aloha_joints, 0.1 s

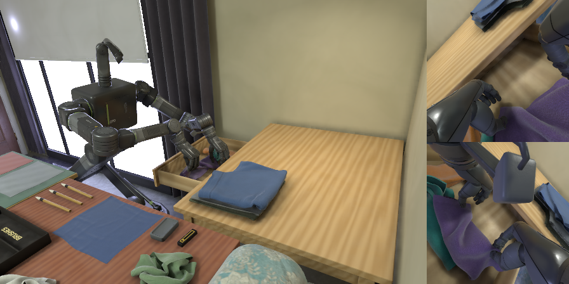R joints 91 17 -93 93 -124 73 -113, 532 21 748, -16 -4 -99, 96 24 -17, 1, tips 19 37 124, 22 54 127, 9 52 126, -13 47 122, -28 49 109. L joints 52 28 -39 94 32 -84 30, 585 171 716, -12 1 -99, -99 12 13, 37, tips 16 -23 124, 21 -73 125, 4 -76 125, -12 -76 122, -27 -78 109. Torso joints 173. Base. Camera 1313 -963 1413, -50 77 -40, 85 52 -7
[0.915, 0.485, -0.686, 1.633, 0.559, -1.468, 0.526, 0.38, 0.016, -0.023, 0.124, 0.021, -0.073, 0.125, 0.004, -0.076, 0.125, -0.012, -0.076, 0.122, -0.027, -0.078, 0.109, 1.589, 0.298, -1.624, 1.623, -2.171, 1.271, -1.966, 0.01, 0.019, 0.037, 0.124, 0.022, 0.054, 0.127, 0.009, 0.052, 0.126, -0.013, 0.047, 0.122, -0.028, 0.049, 0.109, 0.173, 0.000, 0.000, 0.000]

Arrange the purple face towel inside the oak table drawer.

[0.891, 0.483, -0.691, 1.627, 0.531, -1.430, 0.539, 0.42, 0.015, -0.019, 0.125, 0.021, -0.074, 0.125, 0.004, -0.075, 0.126, -0.012, -0.075, 0.122, -0.027, -0.077, 0.109, 1.589, 0.298, -1.624, 1.623, -2.170, 1.271, -1.966, 0.00, 0.022, 0.078, 0.100, 0.018, 0.027, 0.112, 0.005, 0.039, 0.119, -0.013, 0.047, 0.122, -0.028, 0.049, 0.109, 0.173, 0.000, 0.000, 0.000]
